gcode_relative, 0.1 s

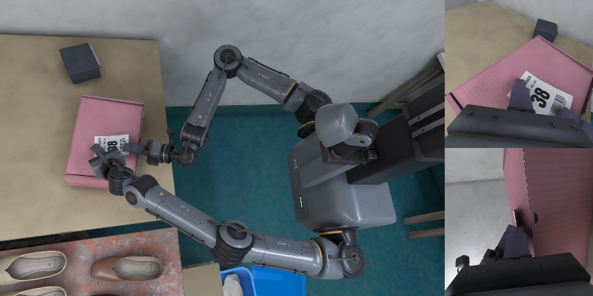R 654 -158 122, 95 -20 -25, -26 -2 -97, 0. L 749 -148 127, 41 -68 -60, -86 -52 0, 0. Base. Camera 625 241 1173, -27 -35 -90, -96 6 26

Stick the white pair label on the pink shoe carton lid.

T1 G91 G1 X0.1 Y-0.1 Z1.2 A0.0 B0.0 C0.0 S15.2
